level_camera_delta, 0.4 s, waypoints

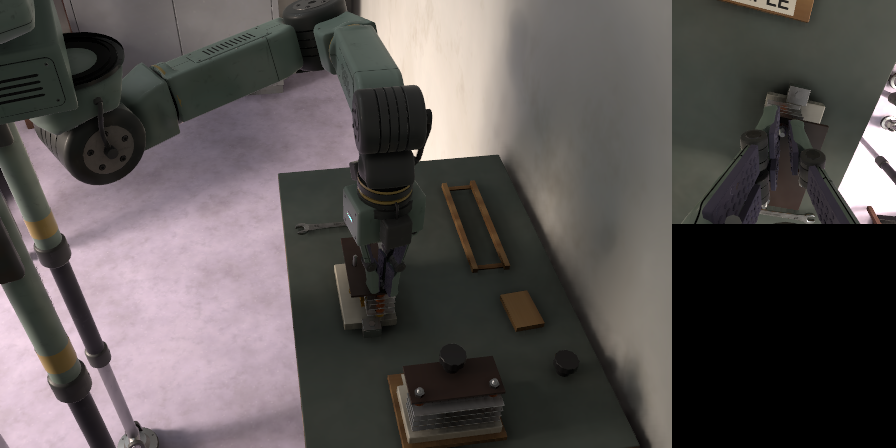R 51 662 601, 0 100 0, -94 0 -34, 7. Base. Camera 1528, -1 69 73, 100 1 0

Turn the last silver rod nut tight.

R501499499500401500509 B500500500
